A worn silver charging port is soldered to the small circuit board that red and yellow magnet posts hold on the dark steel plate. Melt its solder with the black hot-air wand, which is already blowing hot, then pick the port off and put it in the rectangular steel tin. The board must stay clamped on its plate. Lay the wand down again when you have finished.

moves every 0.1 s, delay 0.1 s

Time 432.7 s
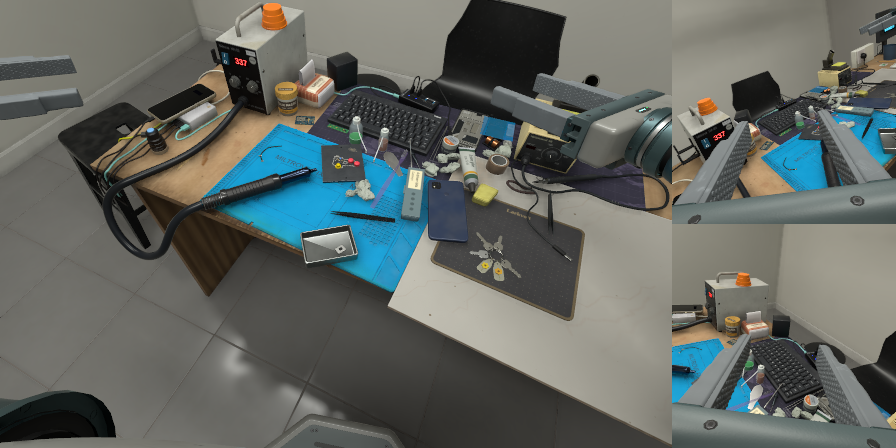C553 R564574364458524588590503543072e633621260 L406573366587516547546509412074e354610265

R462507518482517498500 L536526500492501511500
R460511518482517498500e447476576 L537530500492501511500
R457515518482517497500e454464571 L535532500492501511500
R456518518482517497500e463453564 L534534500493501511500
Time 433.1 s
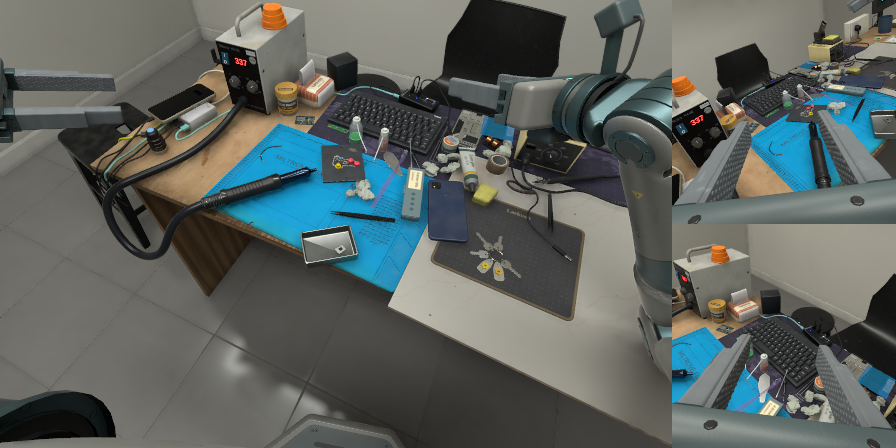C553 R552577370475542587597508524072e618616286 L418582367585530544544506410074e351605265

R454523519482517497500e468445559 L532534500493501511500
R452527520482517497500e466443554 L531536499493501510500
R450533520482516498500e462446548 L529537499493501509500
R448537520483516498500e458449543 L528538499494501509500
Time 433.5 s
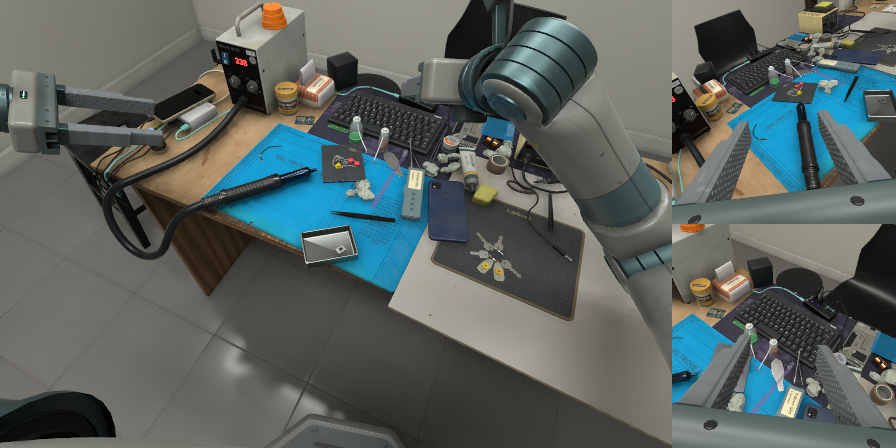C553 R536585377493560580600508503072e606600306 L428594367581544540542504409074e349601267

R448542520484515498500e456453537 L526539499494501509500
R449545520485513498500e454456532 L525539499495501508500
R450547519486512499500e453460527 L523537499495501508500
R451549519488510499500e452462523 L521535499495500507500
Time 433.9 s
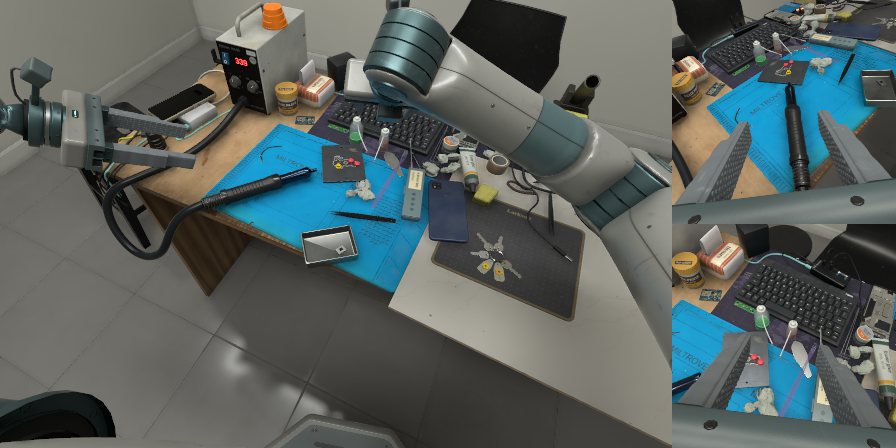C554 R520598384507573568599504485072e593585319 L436607367577553536541502409074e349599271

R455549517489509500500e452466519 L518530499496500506500
R460546515491507500500e454471515 L515525499497500505500
R468538512493506501500e461480510 L512518499
R476527508495504501500 L509512498498500502500
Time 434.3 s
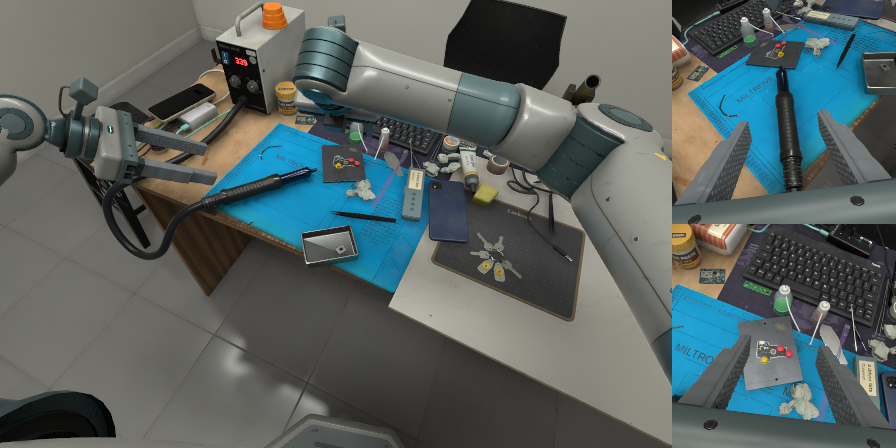C553 R506613392515580558597500475072e578573328 L442616369573560533541500409074e352600276

R485517504 L505507498499500502500
L503503498
hold
hold
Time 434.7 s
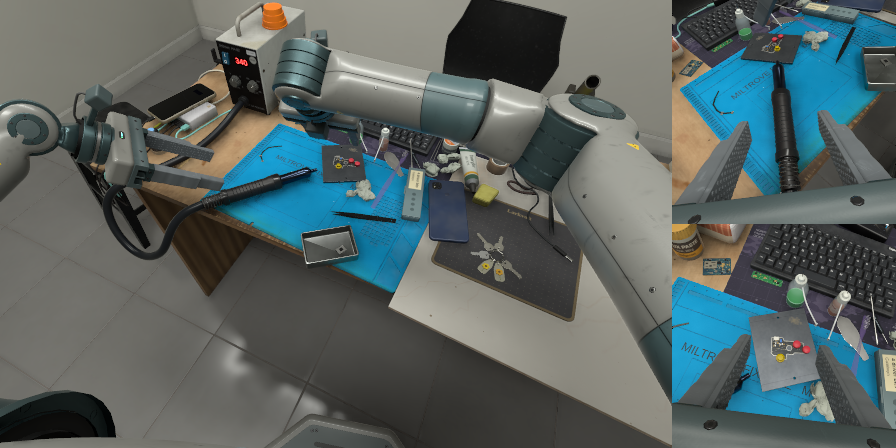C553 R501619394516582555596500472072e571571329 L444619369572562532541500409074e353601277

hold
hold
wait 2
R501498498 L501498498
hold
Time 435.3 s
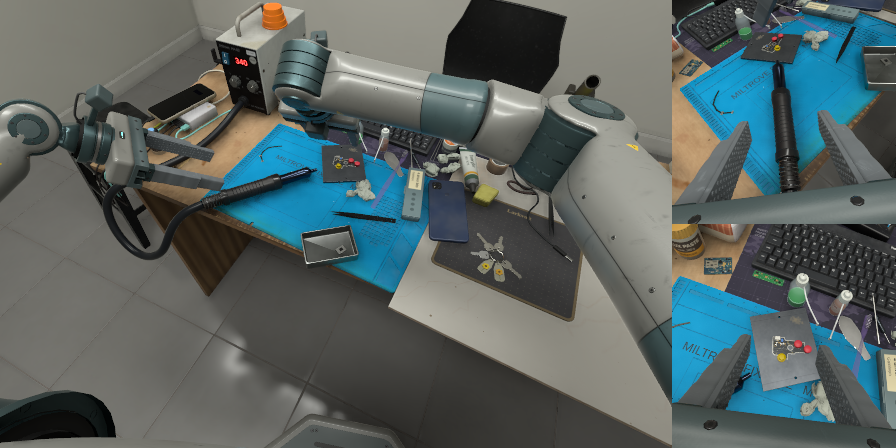C553 R501620394516582555596500472072e570571329 L444619369572562532541500409074e353601278

hold
R501498499
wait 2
L502503500
L503508501
L505519503
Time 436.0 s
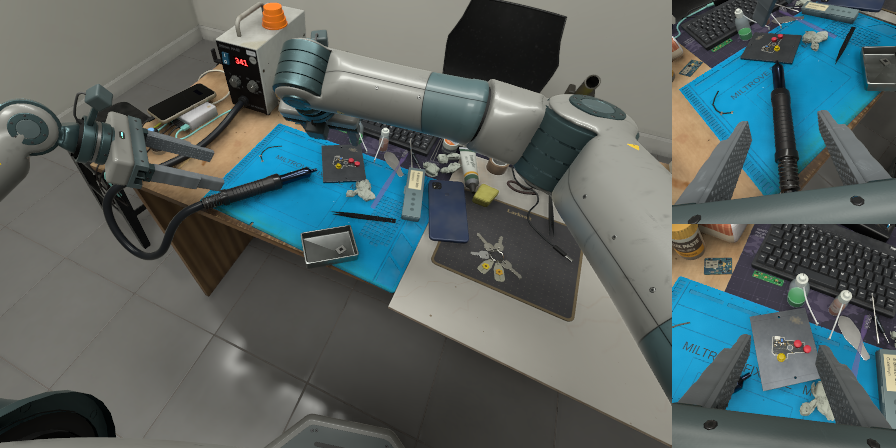C553 R501619394516582555596500472072e571571329 L444619369572562532541500409074e353601277

L507529505
L510537506
L510540507
L510537506
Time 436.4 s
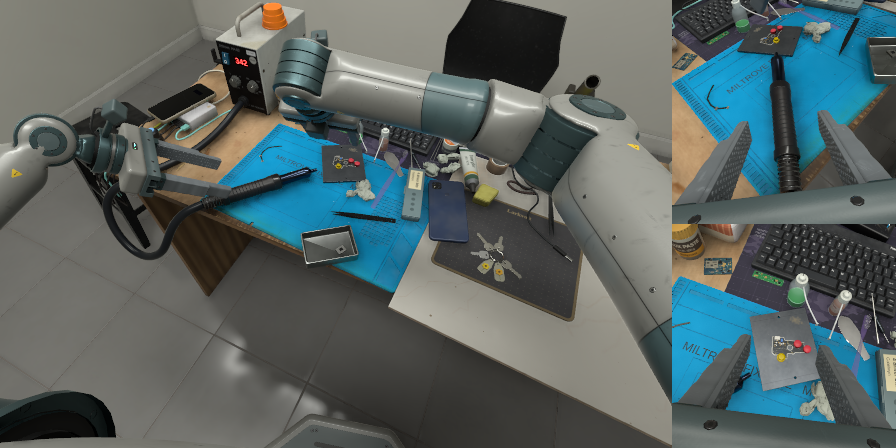C553 R501619394516582555596500472072e571571329 L446627371572562532541500409074e356606278

L509532505500500500500
L508524503
L506517502
L504510500
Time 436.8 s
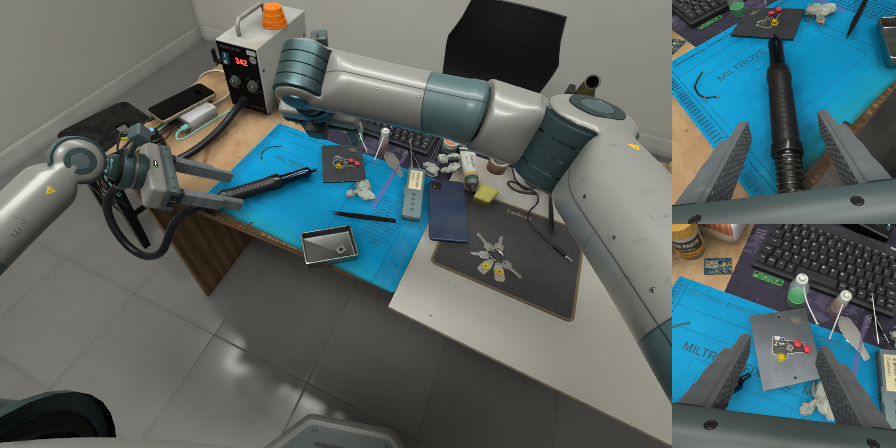C553 R501619394516582555596500472072e571571329 L449639373572561532541500409074e360612278

hold
hold
hold
hold
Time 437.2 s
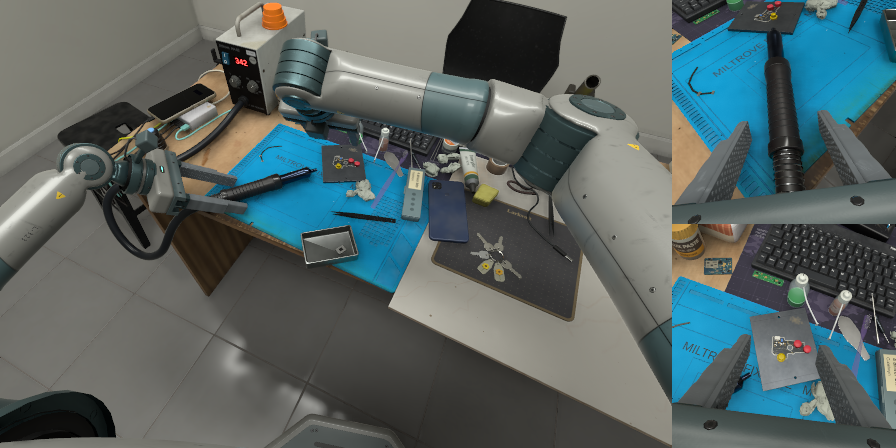C553 R501619394516582555596500472072e571571329 L450641373572562532541500409074e361613278

L500499499500500500460
L500499499500500500460
L500499499500500500460
L501499499501500500463
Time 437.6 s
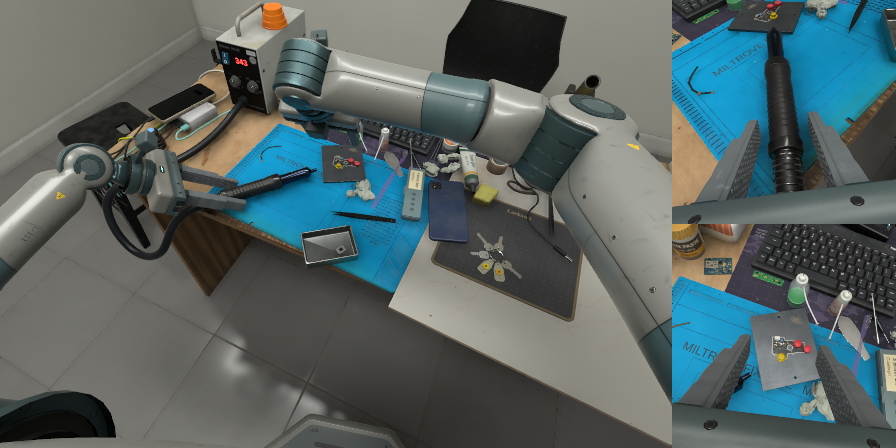C553 R501619394516582555596500472072e571571329 L450641373572562532541500409037e361613278

hold
hold
L501499499500500500500
hold
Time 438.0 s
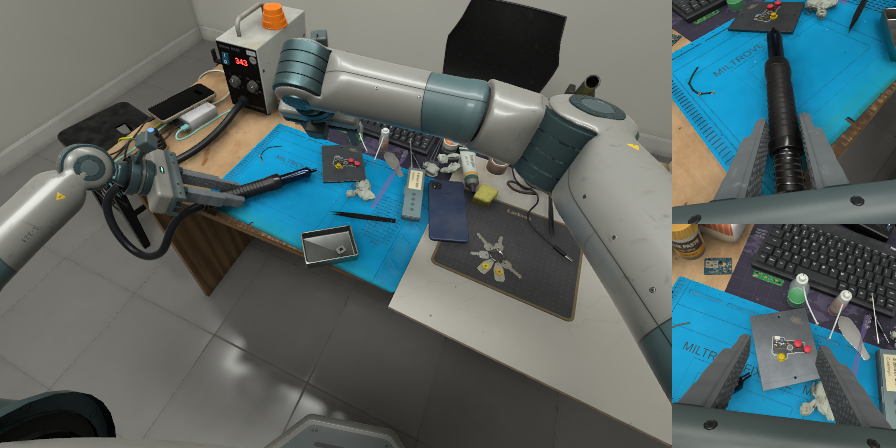C553 R501619394516582555596500472072e571571329 L450641373572561532541500409034e361614277

hold
R501502501 L501494500
R502505504 L502487500500499501500
R502512509 L505477501498498504500
R503517514 L510470501495496509500
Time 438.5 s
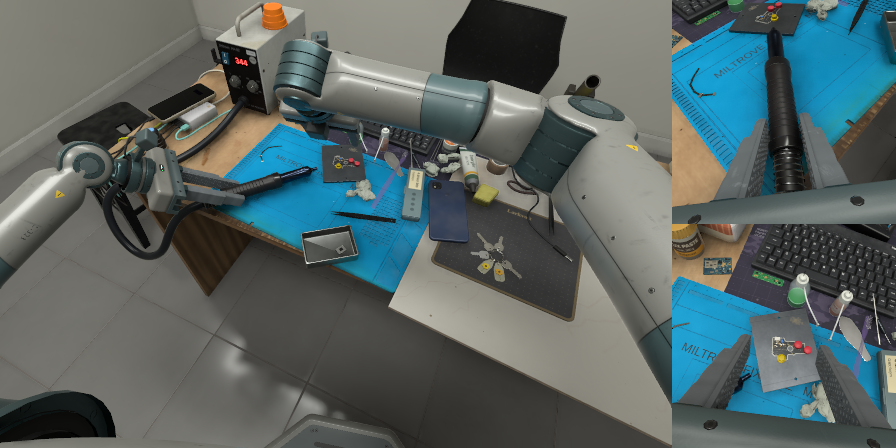C553 R501620394516582555596500472072e571571329 L450640373572562532541500409034e361613278

R503522518 L515468502493493513500
R504524520 L519470503491491516500
R504525521 L519472504491490517500
R503523520 L518473504491491517500
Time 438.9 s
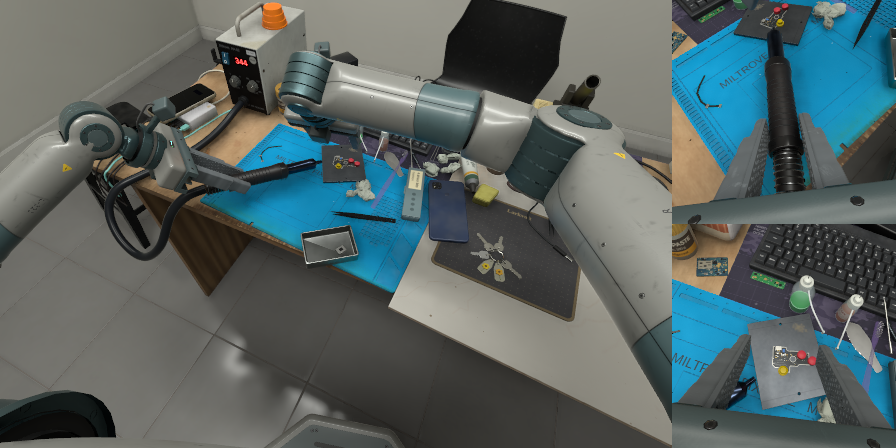C553 R502628400516582555596500472072e569574328 L455631374560574531548499412034e362608288

R502519516 L515477503493492514500
R501513510 L511482502495494511500
R501507505 L506489500
R501502502 L503493499
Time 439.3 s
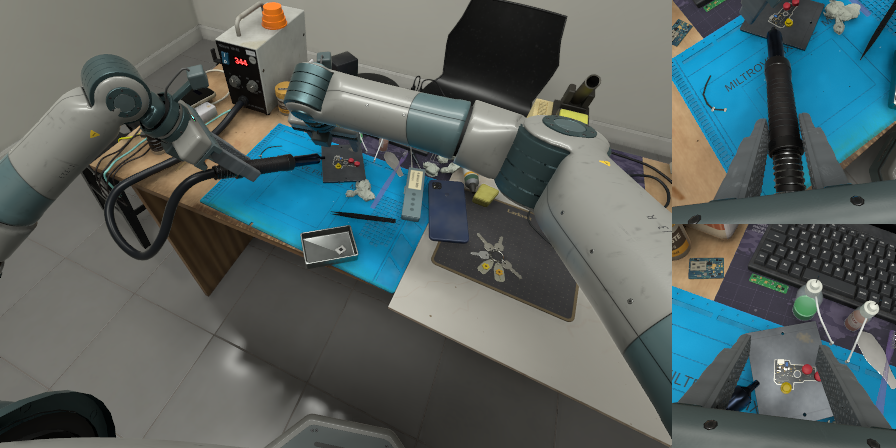C553 R502634405516582555596500472072e566577328 L459625375545584529555500416034e370604304

hold
hold
L501498499500500501500
hold
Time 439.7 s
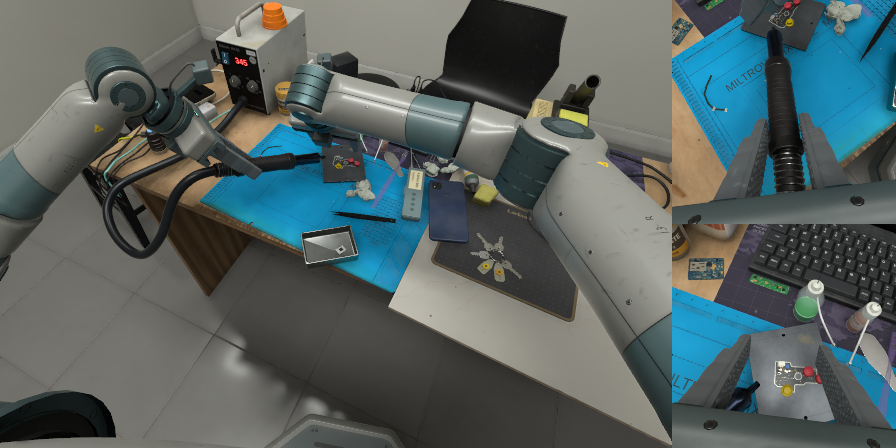C553 R502634406516582555596500472072e566577328 L459624375544585529555500417034e372604306

hold
hold
hold
R501501498500500500460 L504500501
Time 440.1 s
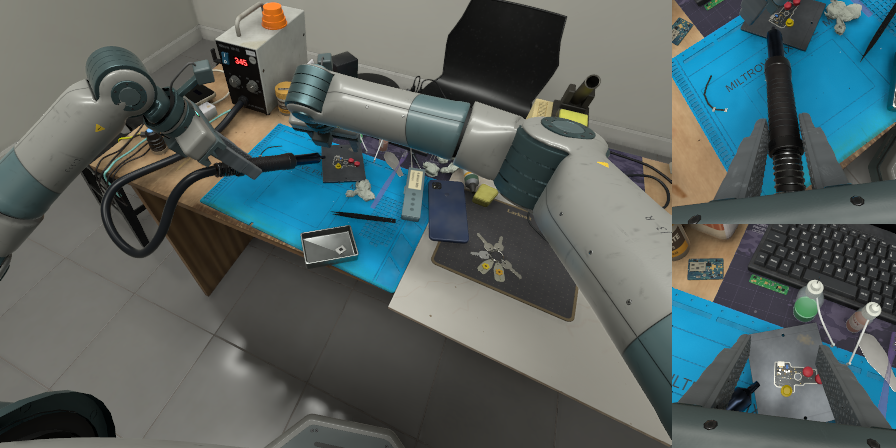C553 R502634406516582555596500472072e566577328 L459624375543585529555500417034e372604307

R501503498500500500460 L508503504
R501507498500500500460 L512505507
R501509499500500500476 L514506508
R501509498 L514505507
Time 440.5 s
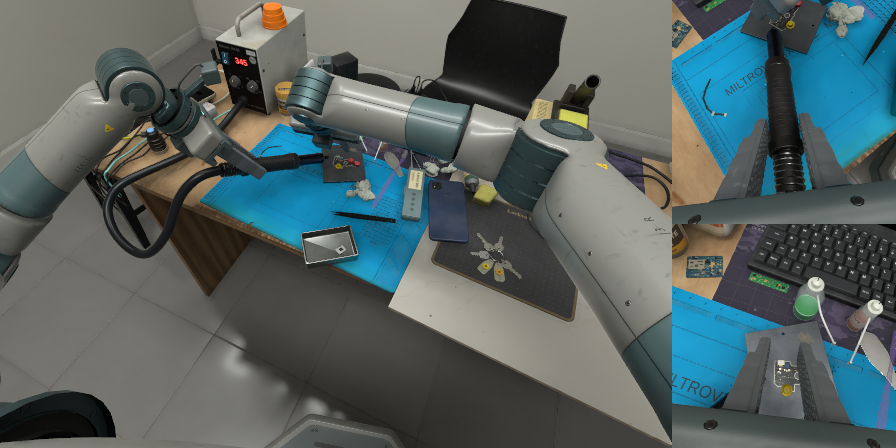C553 R502636406516582555596500472017e566578328 L462625377543585529555500417034e374605308

R501507498 L511503506
R500504498 L508501503
L504500501
hold
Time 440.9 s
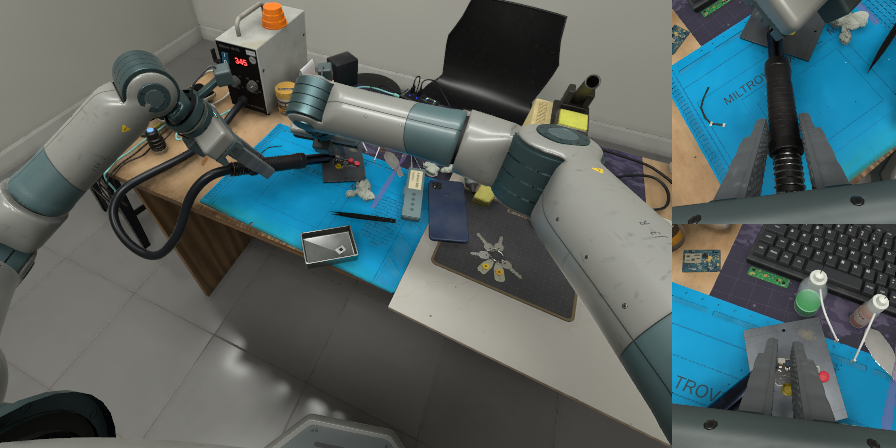C553 R502639406516582555596500472015e566580327 L465627379543585529555500417034e377606310

hold
R501499499
hold
hold
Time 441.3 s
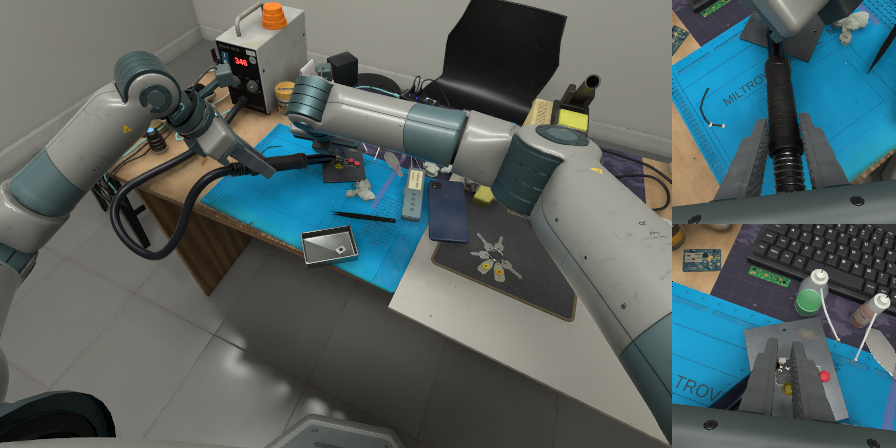C553 R502639406516582555596500472015e566580327 L465627379543585529555500417034e378607310

hold
hold
hold
hold
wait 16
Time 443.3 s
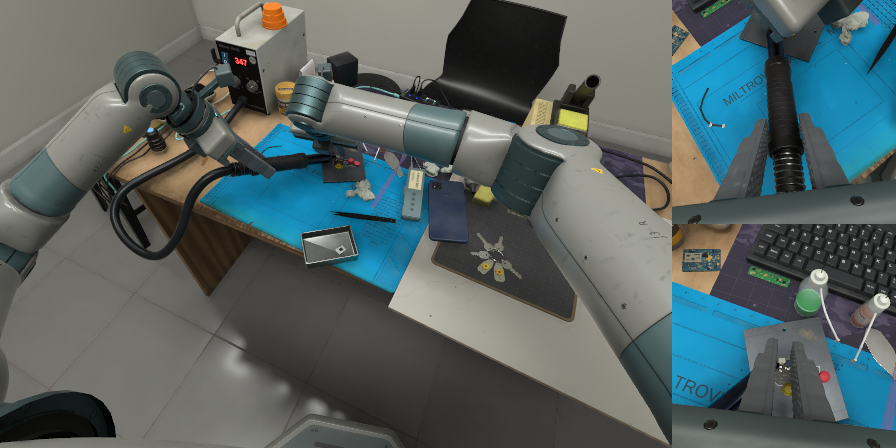C553 R502639406516582555596500472015e566580327 L465627379543585529555500417034e378607310

hold
hold
hold
hold
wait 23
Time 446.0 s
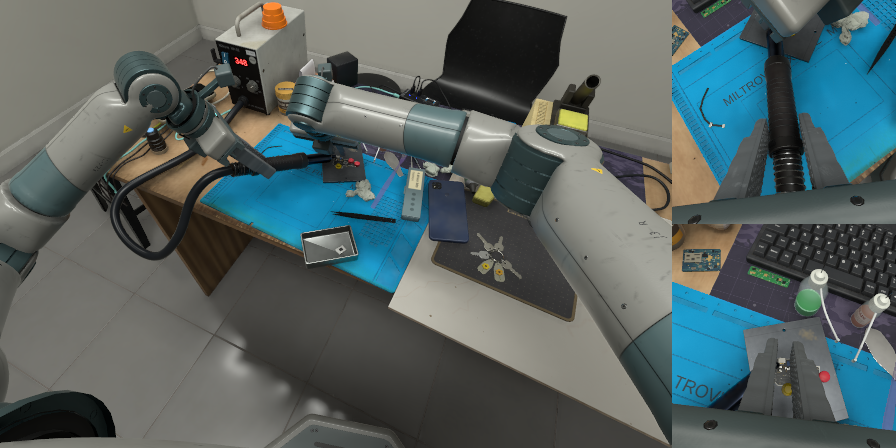C553 R502639406516582555596500472015e566580327 L465627379543585529555500417034e378607310

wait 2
R501500499 L499497498
R501502499 L497496497
R501504499 L496495496
R500505499501501501500 L496495496
hold
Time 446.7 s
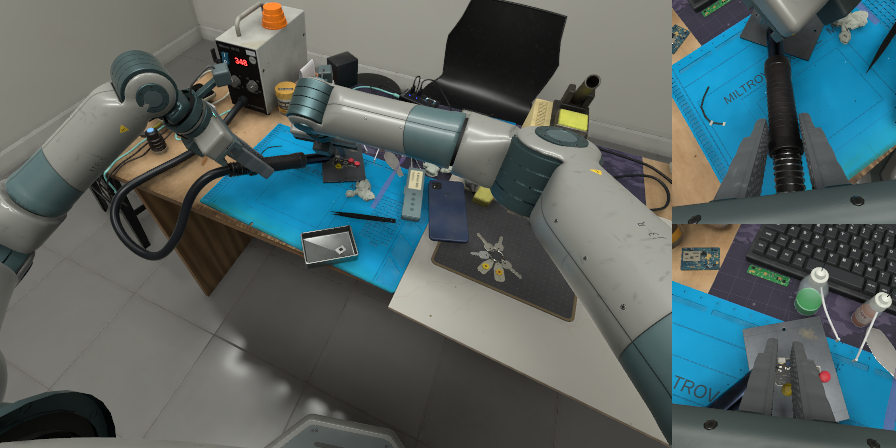C553 R502640406516582555596500472015e566580327 L464627378543585529555500417034e377606310

hold
R501500499500500500500
L500497499
hold
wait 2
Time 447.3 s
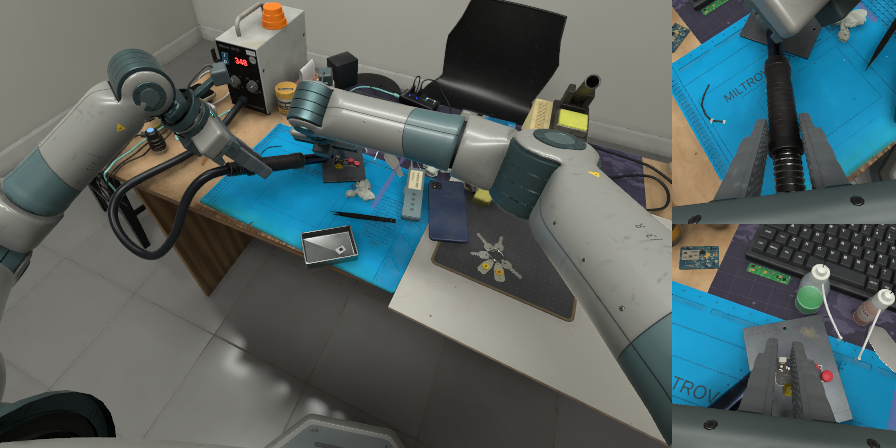C553 R502641406516582555596500472015e566581327 L464626378543586529555500417034e376606310

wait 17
L500498499500499500500
hold
hold
hold
hold
hold
hold
hold
hold
hold
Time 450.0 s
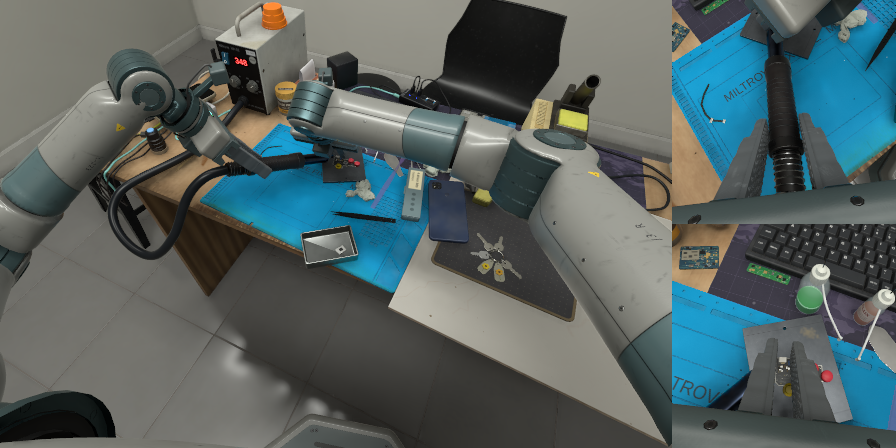C553 R502641406516582555596500472015e566581327 L464626378544585528556499417034e376606310

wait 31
R501498498
R501496498 L502499499
R501494498 L503500500501499501500
R500493498500499500500 L505501501
R500493498 L506501502
